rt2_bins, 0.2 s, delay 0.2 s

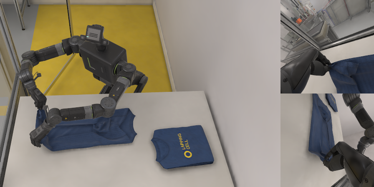R 558 -107 913, 33 3 -94, -13 99 -1, 0, tips 15 39 124, 16 54 125, 7 46 63, -10 43 55, -22 42 50. L 739 63 913, 10 -5 -99, -91 40 -11, 0, tips 14 -42 124, 22 -51 126, 2 -49 126, -13 -47 121, -27 -49 109. Base. Camera 1244 970 2465, -57 -31 -76, -55 83 8

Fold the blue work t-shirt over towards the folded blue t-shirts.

0 118 139 144 125 131 134 255 128 128 128 128 128 128 128 128 128 128 128 128 128 128 128 119 139 144 127 125 123 255 128 128 128 128 128 128 128 128 128 128 128 128 128 128 128 128 128 128
